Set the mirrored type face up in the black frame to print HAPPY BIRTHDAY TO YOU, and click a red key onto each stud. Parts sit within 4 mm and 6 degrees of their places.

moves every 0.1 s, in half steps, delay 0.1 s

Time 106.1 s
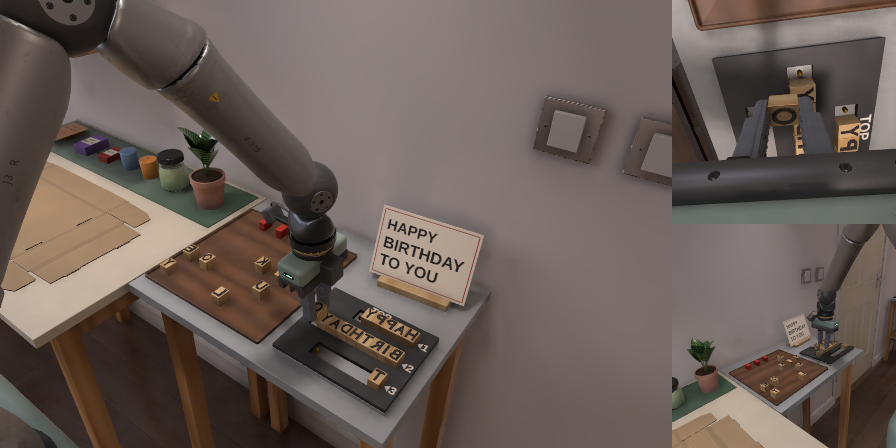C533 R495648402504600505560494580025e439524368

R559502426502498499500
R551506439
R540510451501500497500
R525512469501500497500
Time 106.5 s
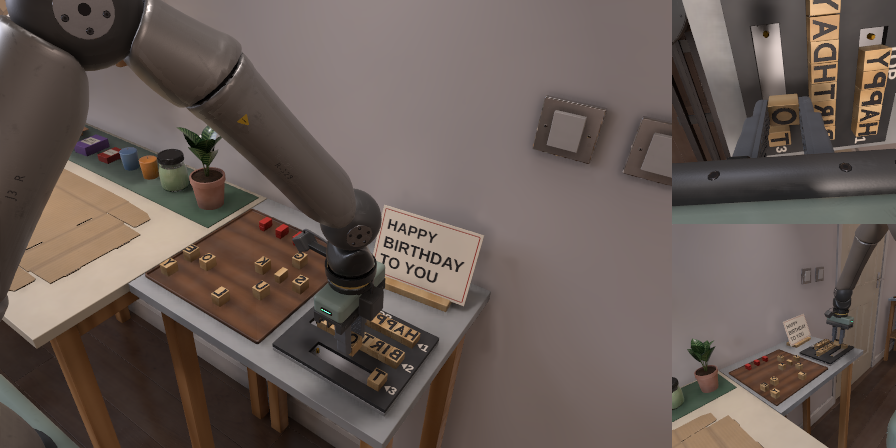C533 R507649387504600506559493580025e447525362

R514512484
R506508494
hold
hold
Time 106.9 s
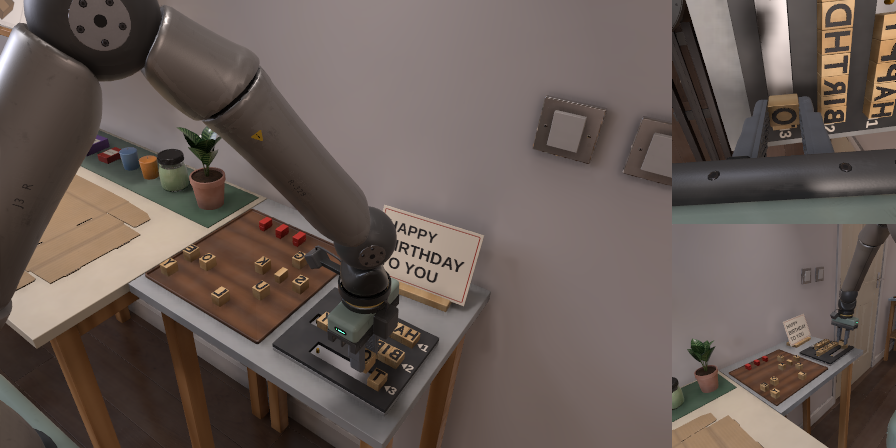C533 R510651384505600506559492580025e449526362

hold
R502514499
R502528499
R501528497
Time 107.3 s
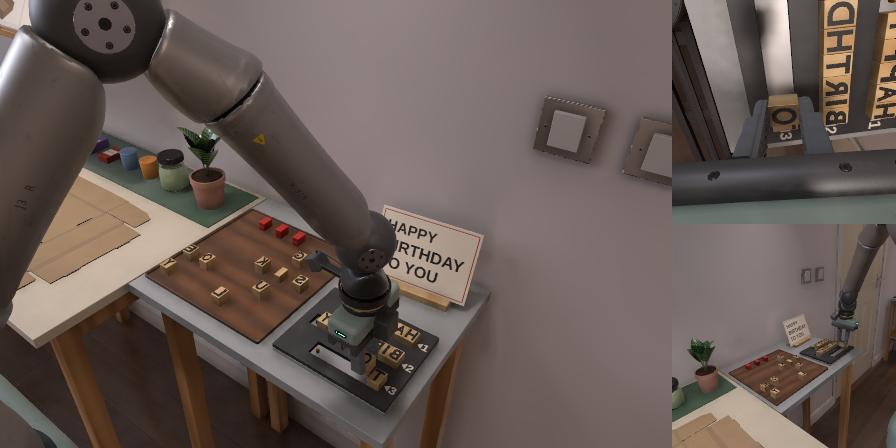C533 R510654383505600506559492580025e451527362

R500520496
R501514497494500506500
R503512501488500510513
R501508502490500507500
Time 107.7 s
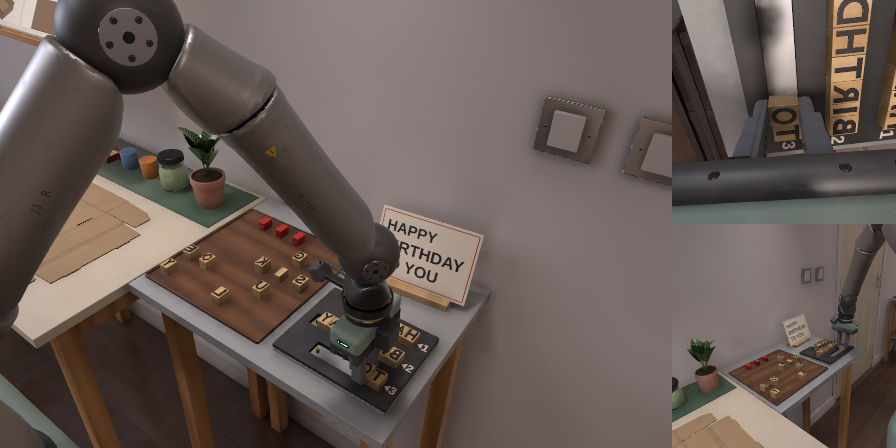C533 R510658383501600502559498581037e453531366

hold
hold
R500498500
R500482500
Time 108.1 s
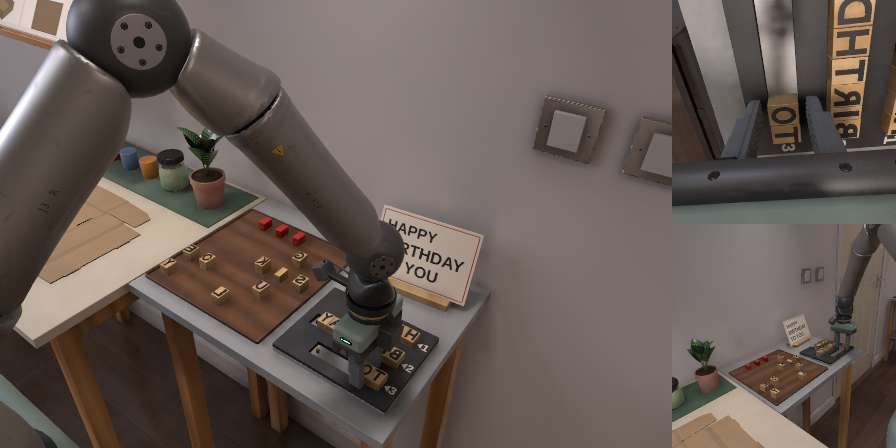C533 R511658383500600500559500580038e453531367

R496468505
R483464525500498500500
R469470551
R456482571
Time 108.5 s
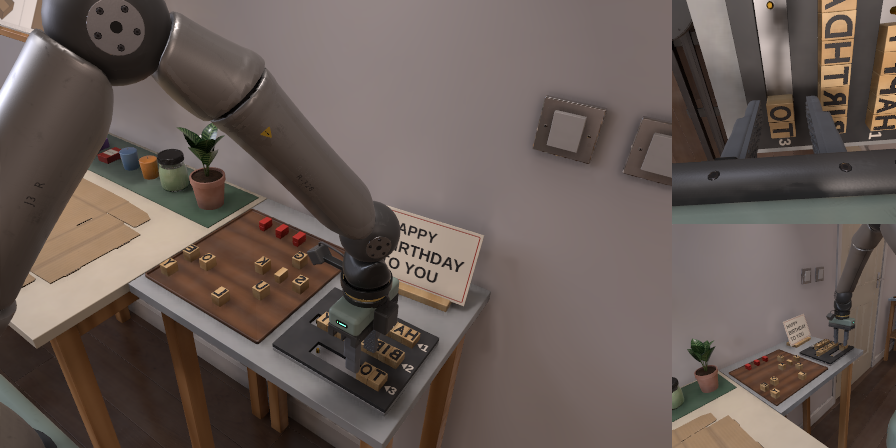C533 R507651389500600500559500581038e447528367

R449492580500498500500
R447498584
R447500584
R447500584500498500500
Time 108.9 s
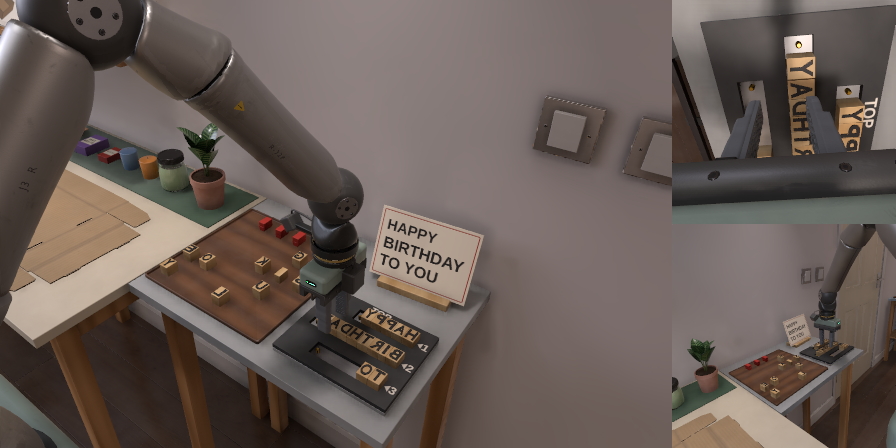C533 R495650407500600500558500581038e439528375

R447500584
R447500584500498500500e477510531
R448500586
R449502583
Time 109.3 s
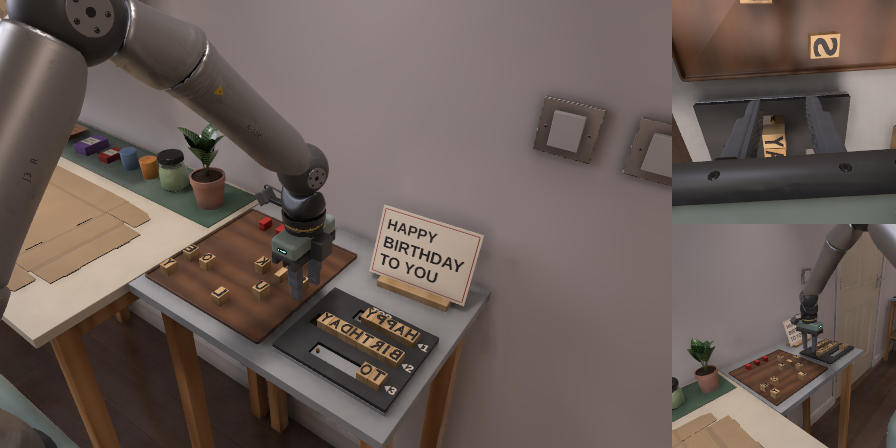C533 R484650426500600500557500582038e433530382

R448504581500498500500
R457508570
R468514554
R481514534
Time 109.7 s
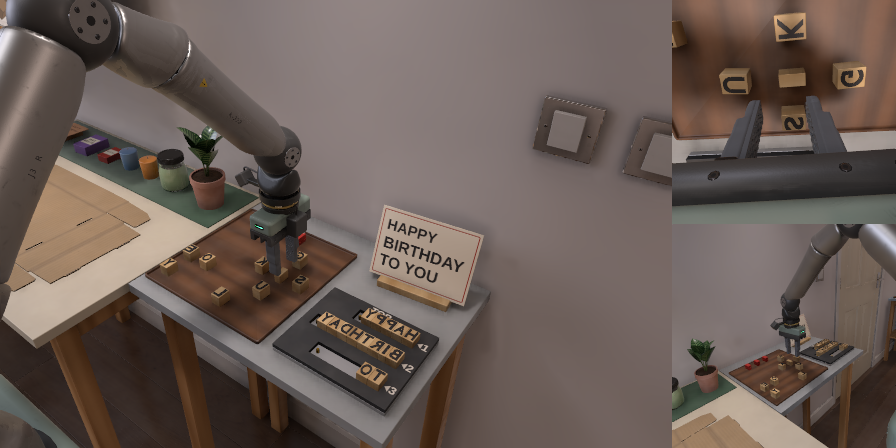C533 R474652441501600500556500583038e429534390

R489512516501498502500
R496508505
hold
hold
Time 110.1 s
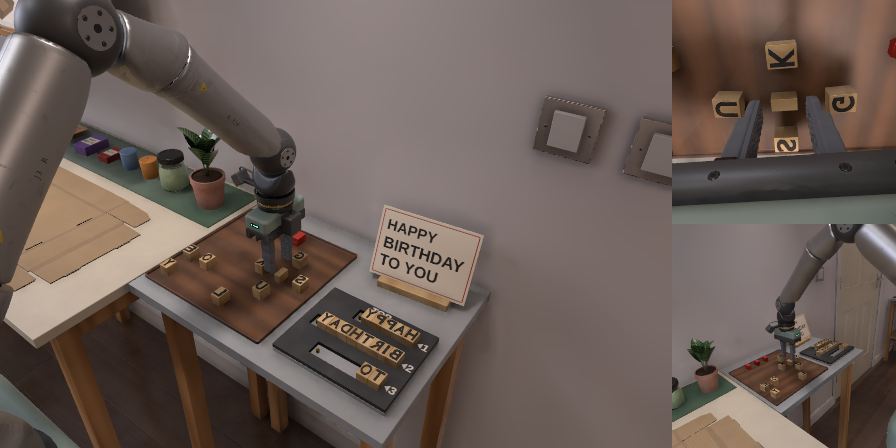C533 R473654444500600500556500583038e429536391

hold
R501512502500502500500
R501524502
R500526500500502500500
R499520498
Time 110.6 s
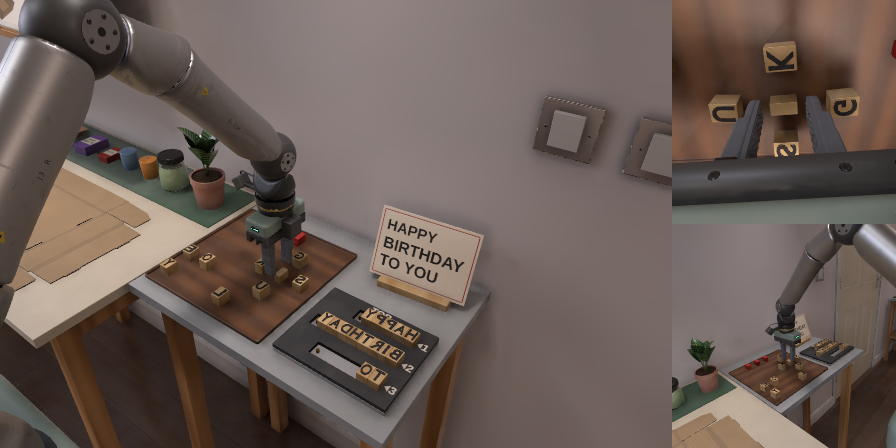C533 R473657444500600500556500583038e429538393

R500512500
hold
hold
R500500500500500500462
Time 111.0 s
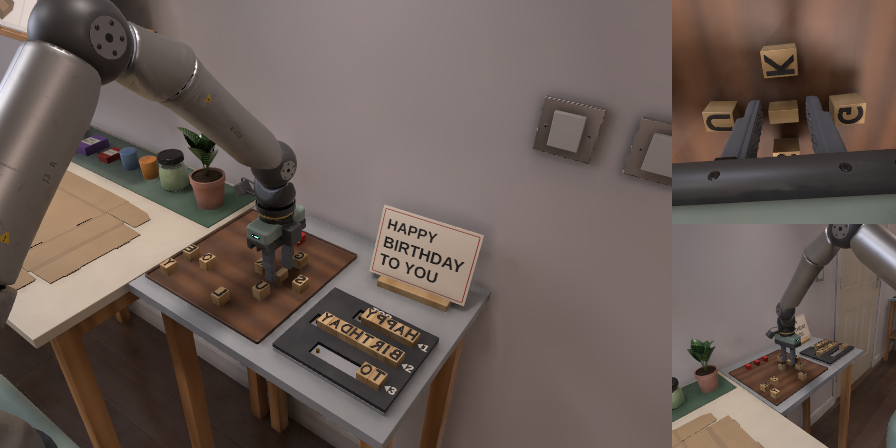C533 R473659444500600500557500582038e430539394

hold
hold
hold
R500496500
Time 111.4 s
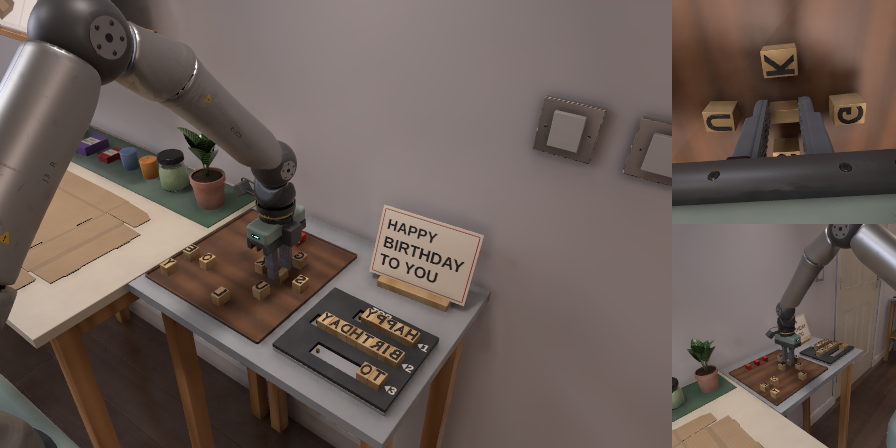C533 R473659444500600500557500582025e430539394

R500478500
R502460496
R513454475502500499500
R526458452
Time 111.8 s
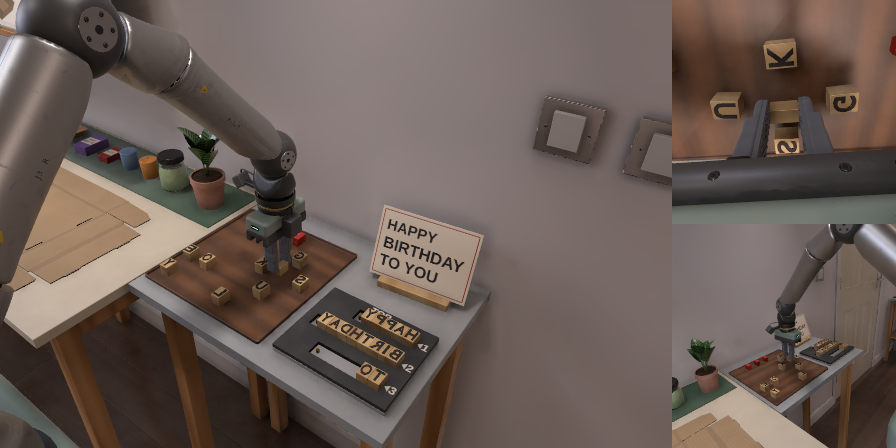C533 R474652442500600501557499582025e429534390

R539472435502502499500
R543488427502502499500
R546496423502500499500
R546500423502500499500
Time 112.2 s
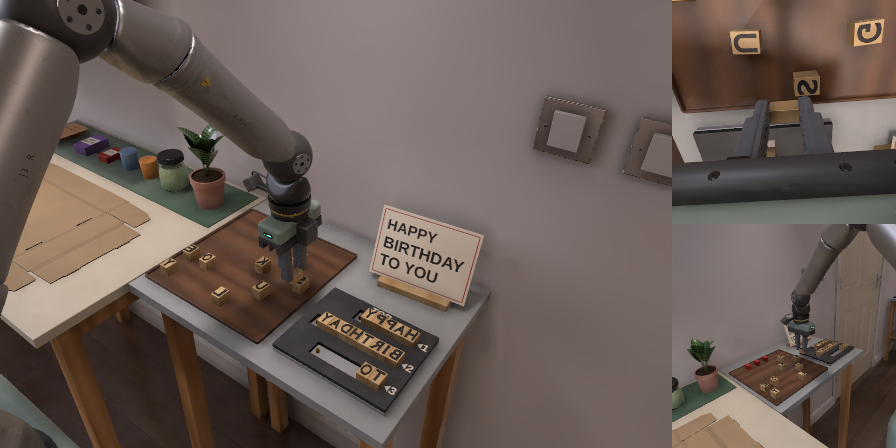C533 R483648426501600502557498582025e432528380

R544500421502502496500
R544500421
R546500420502500499500
R547502422502500499500
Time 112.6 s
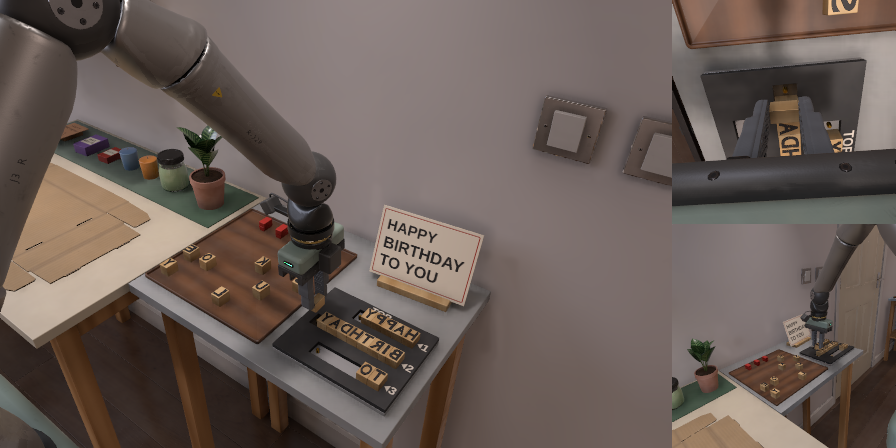C533 R493648408503600504558495581025e438525372

R546500420502502499500
R544502424502502499500
R539506435
R530510447501500497500
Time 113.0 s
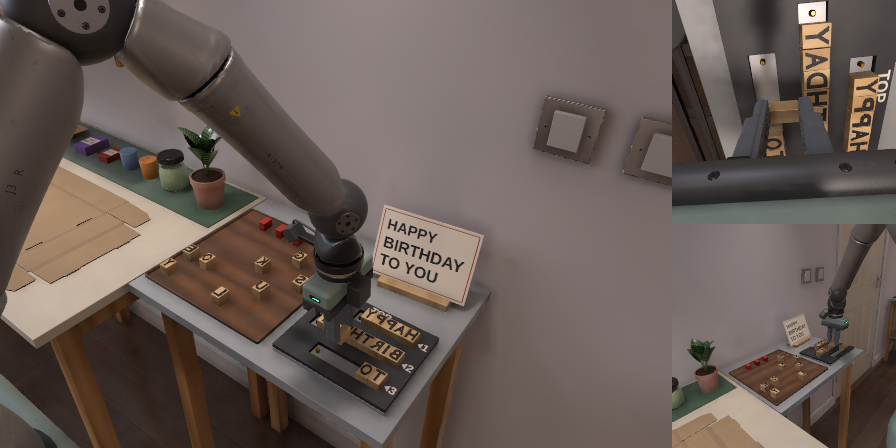C533 R503649392503600505559494581025e444524365

R520512465501500497500
R511512481502500499500
hold
hold
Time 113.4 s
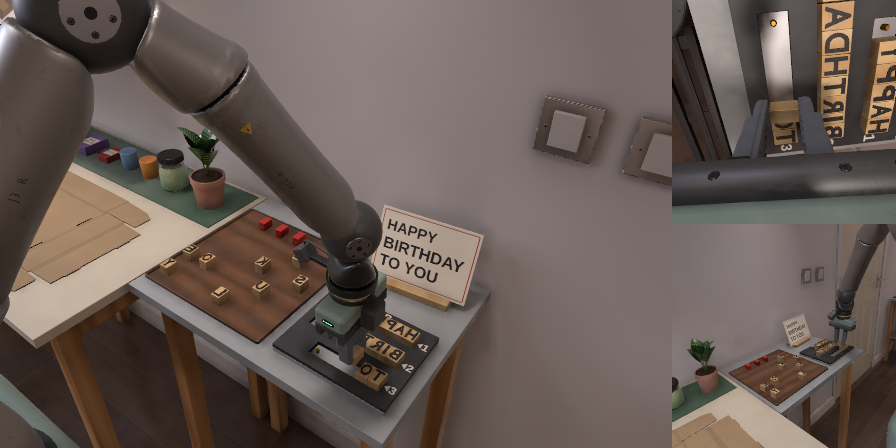C533 R506651387505600506559492581025e447525363

R500500500
hold
R500502500
R502516499
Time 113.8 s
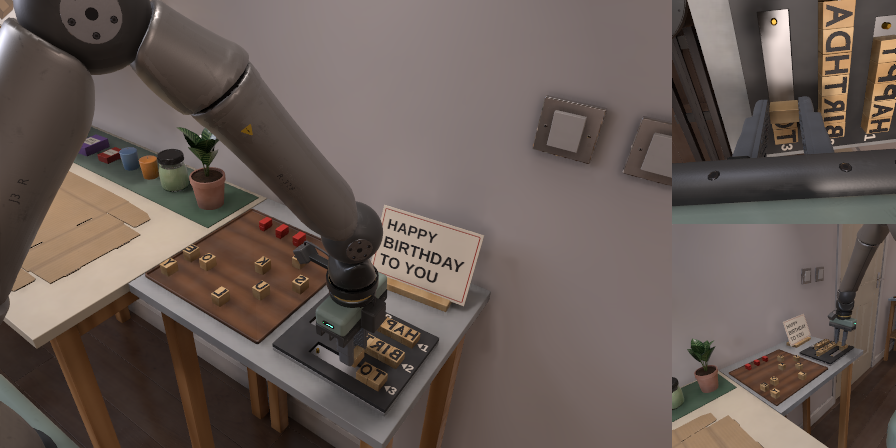C533 R506651387505600506559492581025e447525363

R503528498
R502528496
R501520497
R501514497493500504500
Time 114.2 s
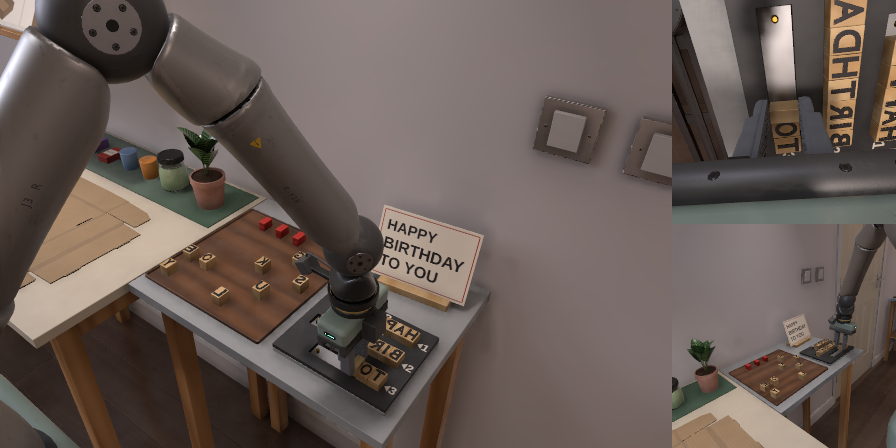C533 R506657386505600506559492581025e450528364

R503510501487500509513
R501506502490500507500
hold
hold
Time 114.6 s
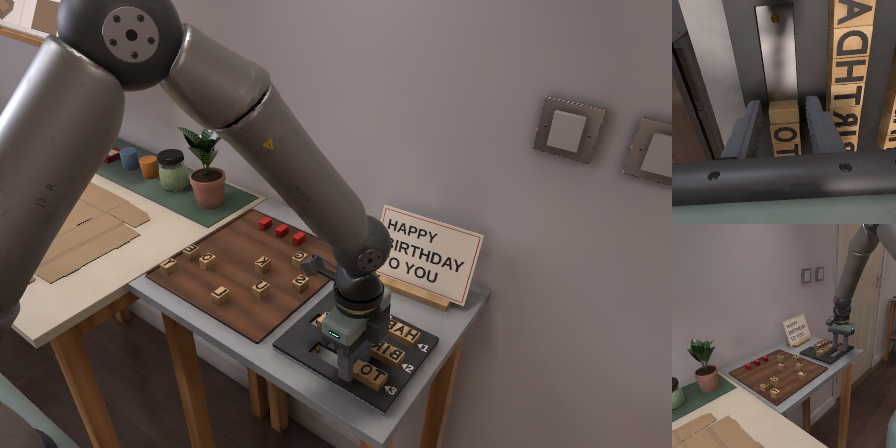C533 R507658386500600500559500581038e451530368

R500498500
R500484500
R495468503
R474464519
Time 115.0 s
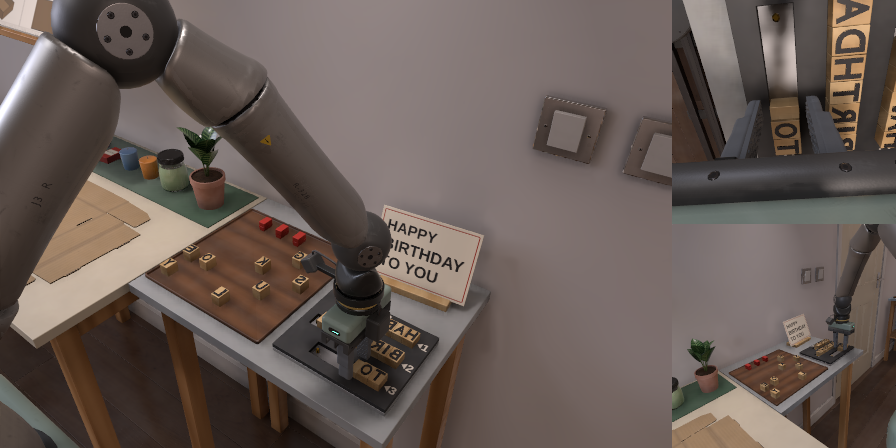C533 R506655386500600500559500581038e449528367

R451470534
R432480549
R420492556
R416498561
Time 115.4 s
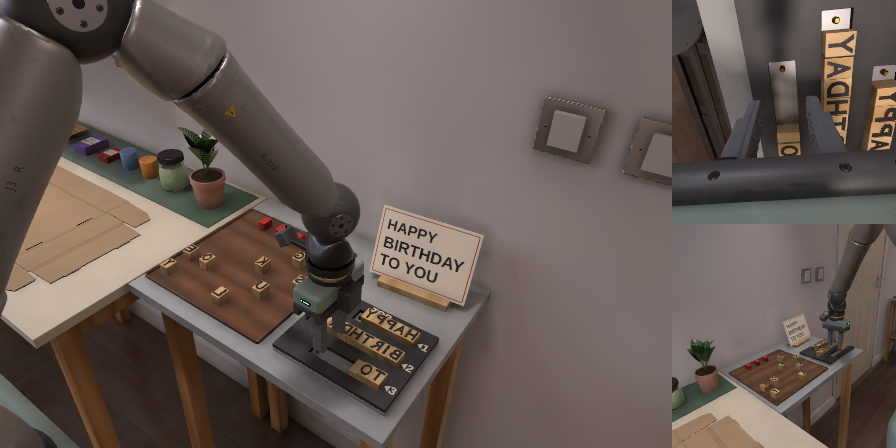C533 R492650396501600500559500581038e438524369

R416500559
R416500559
R416500561
R415502560
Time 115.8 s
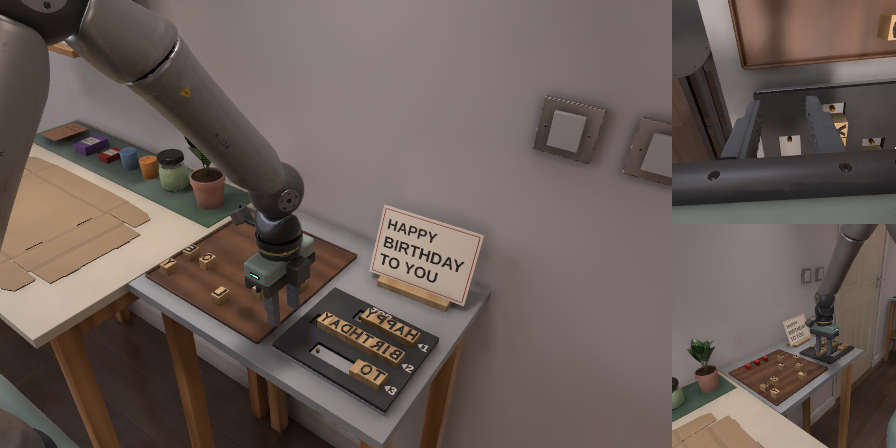C533 R473650410501600500559500581038e427522373

R416500559
R418500560
R418500560
R416500559
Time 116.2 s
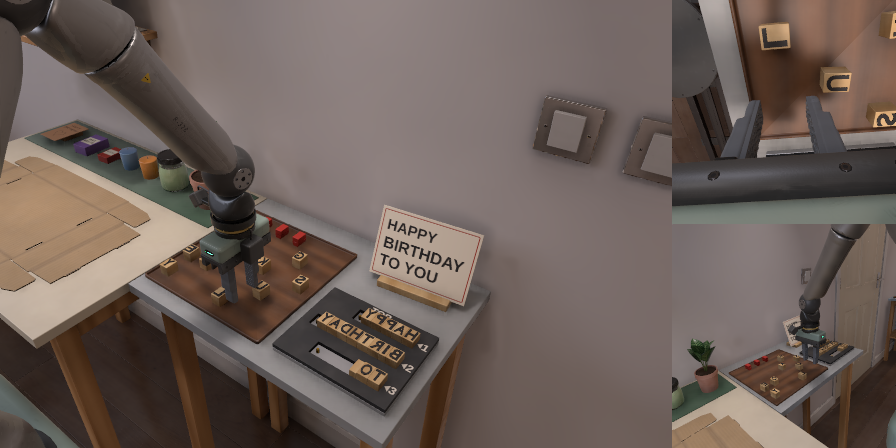C533 R455650423501600500559500581038e418522378

R416500559
R416502559
R418500560
R416502559
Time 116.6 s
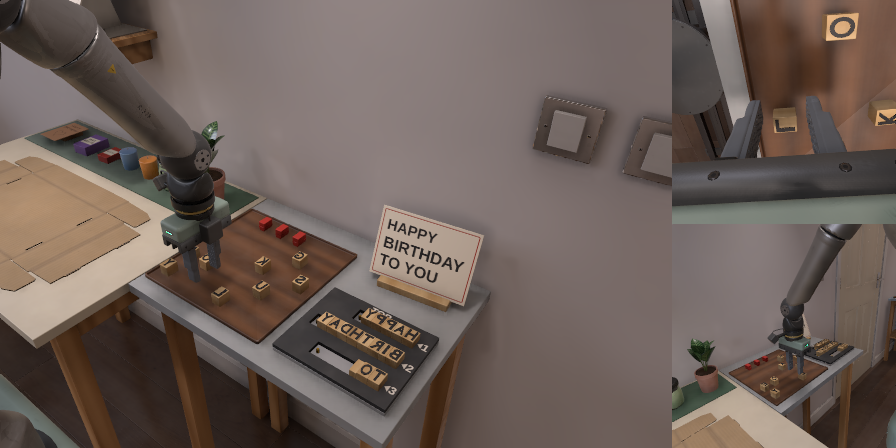C533 R436650436501600500559500581038e408524383

R418504558
R432508549
R450512537e484516520
R469514522
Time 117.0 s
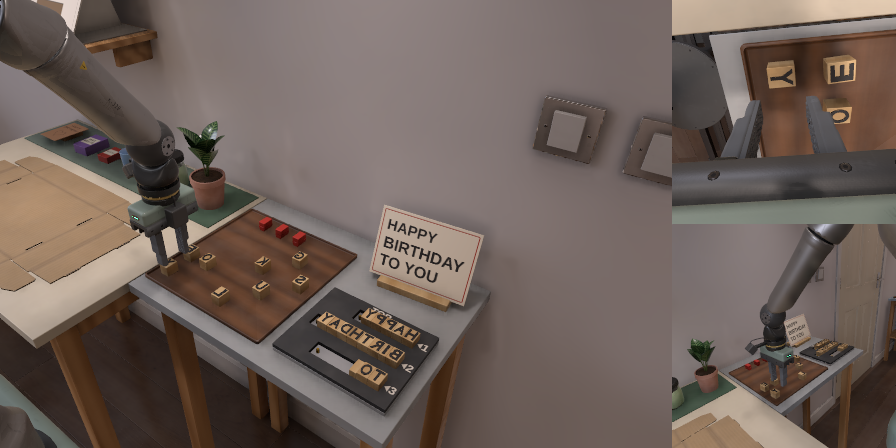C533 R421652447501600500559500581038e401528388

R484514513
R493508504
hold
hold
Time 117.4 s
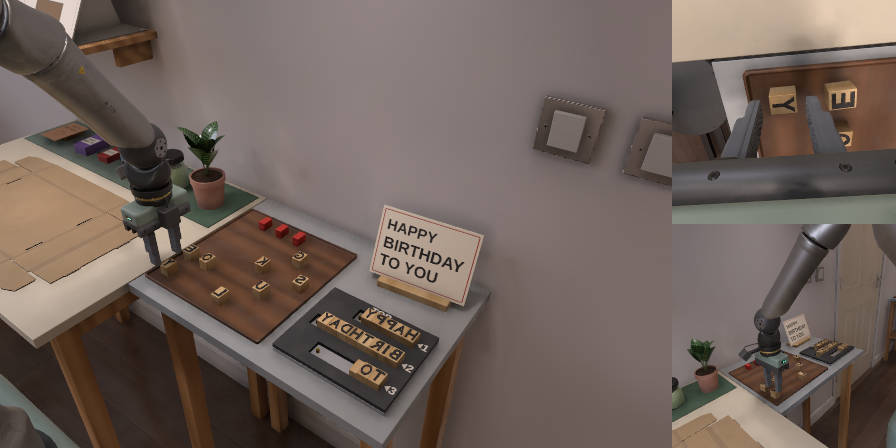C533 R419654448500600500559500581038e400529389

hold
R500512500
R500524500500498500500
R500528500
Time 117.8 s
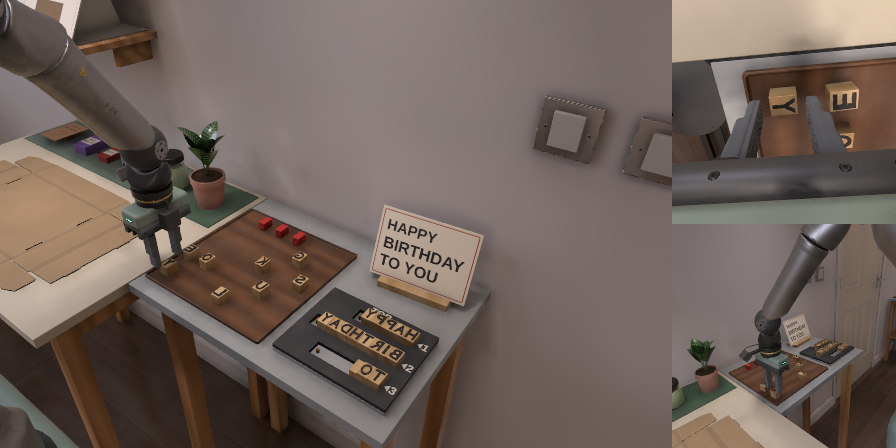C533 R419656448500600500558500581038e400530391

R500520500
R500512500
R500504500
hold
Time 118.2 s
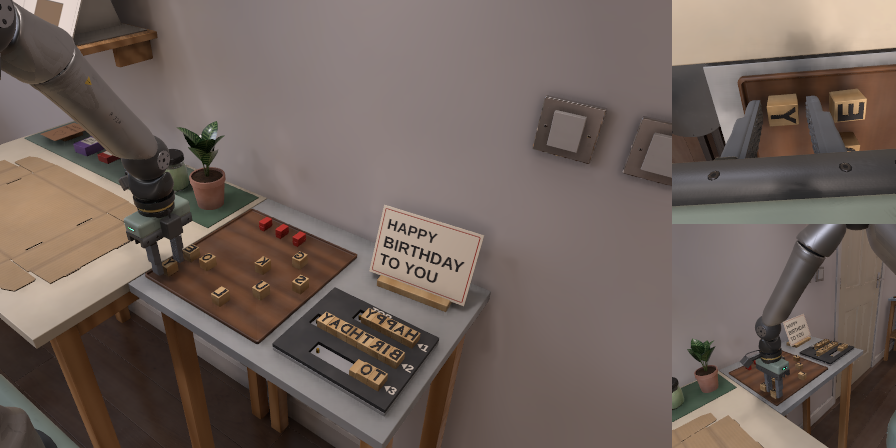C533 R419659448500600500558500581038e401532392

R500498500500500500462
R500500500
hold
hold
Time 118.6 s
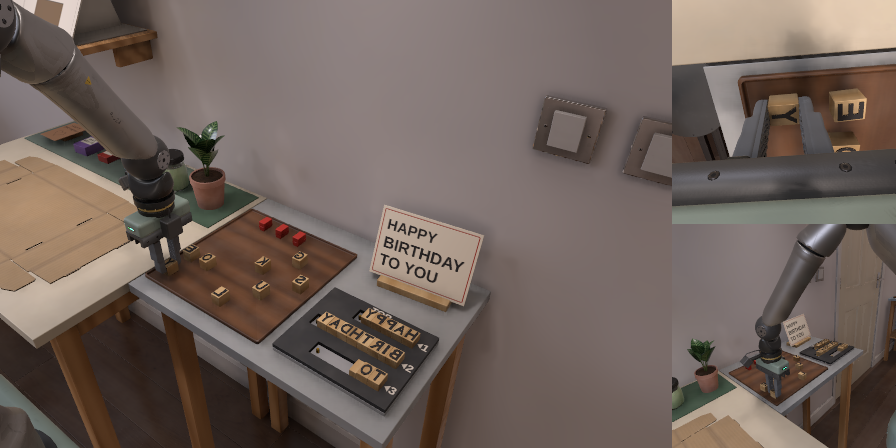C533 R419659448500600500558500581025e401532392

R500496500
R500480500
R503460498
R522454483
R546458468502500499500
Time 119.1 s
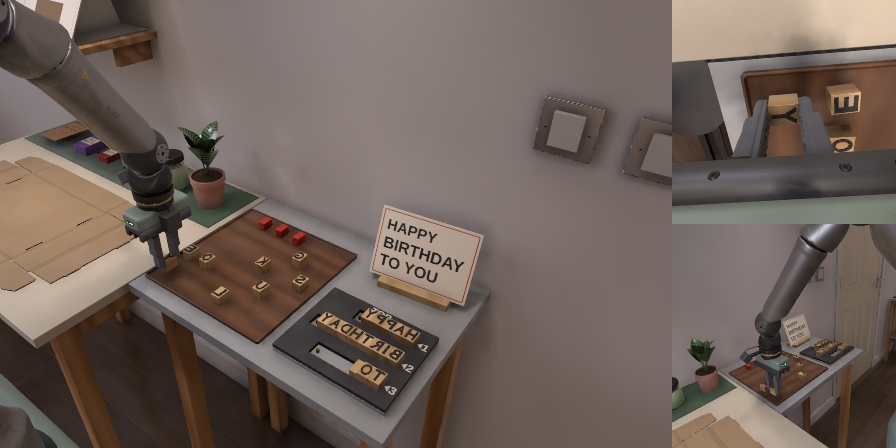C533 R420653448500600500558500581025e401528388

R564472456
R575488447502500499500
R580496443
R582498442
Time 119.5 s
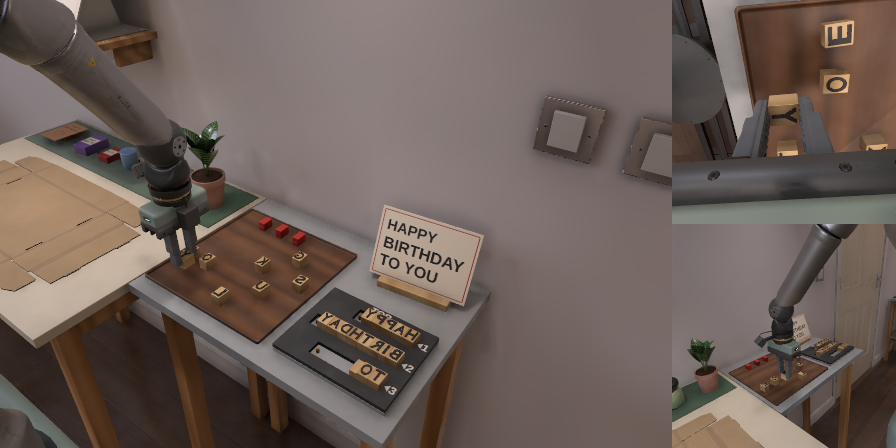C533 R435648437501600502558498581025e409522380

R580500443502502499500
R580502444
R579500442501500497500
R580500444
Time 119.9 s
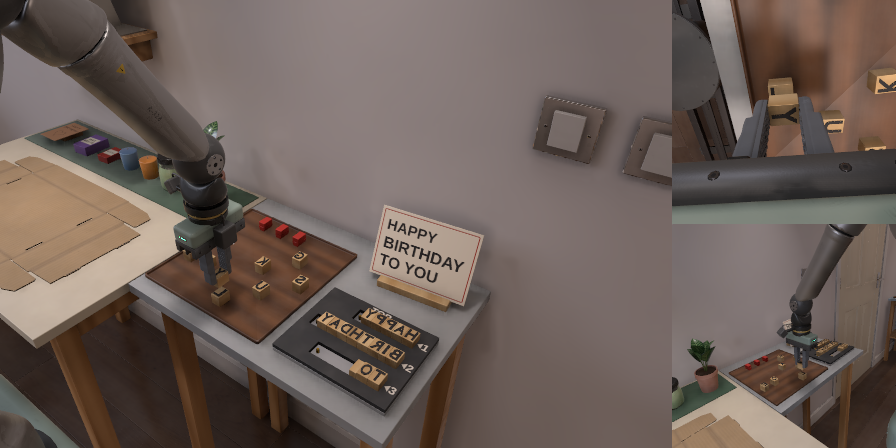C533 R453648424502600503559497581025e417521375

R580500444502500499500
R580500444
R582500442502500499500
R580500444
